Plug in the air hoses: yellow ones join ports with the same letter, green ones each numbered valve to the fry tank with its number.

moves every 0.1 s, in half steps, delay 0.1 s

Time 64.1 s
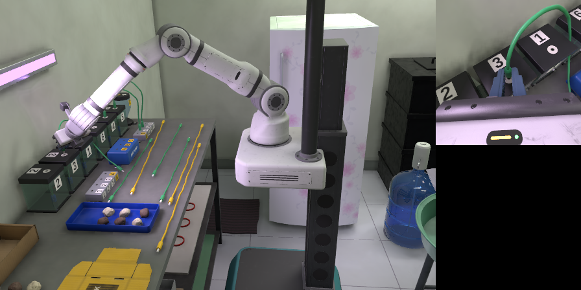C524 R354640572439563548560497580011e463549566

R498528501497500497500
R499534502496500495500
R501542502496500495500
R501546502496500495500
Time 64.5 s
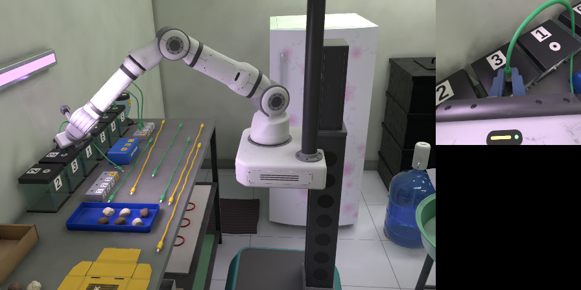C524 R354643572439564547560498580011e461551566

R501548502496500493500
R501542502
hold
R500532500498500492500
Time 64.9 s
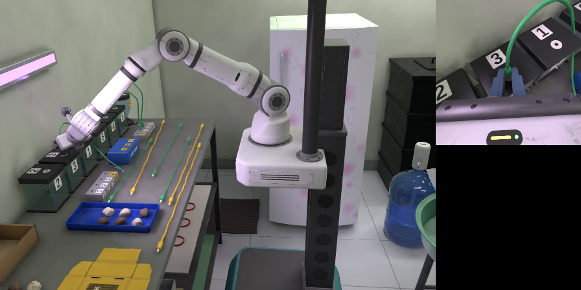C524 R354644572439563547560499580011e461552566

R500518500498500494500
R502506499501500496500
R502496499501500498500
R502492499502500499500
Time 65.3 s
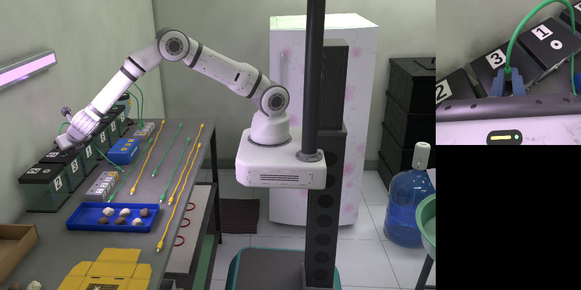C524 R354644572439563547560498580011e461551566

hold
hold
R502492499500500500510
hold
hold
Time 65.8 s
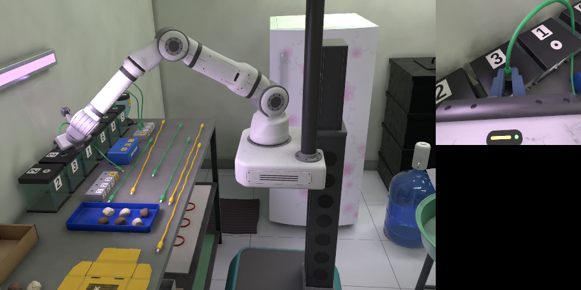C524 R354644572439564547560498580015e462551566

hold
R502500499
R512486492499500502500
R522474483497500503500
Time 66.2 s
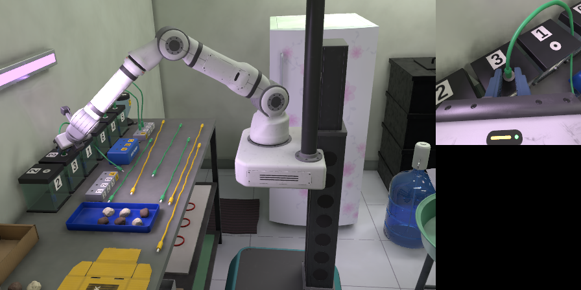C524 R354643571439563547560498580021e463550566

R535472484490502494500
R543480492485504485500
R543498506481506476500
R544514515477506471500
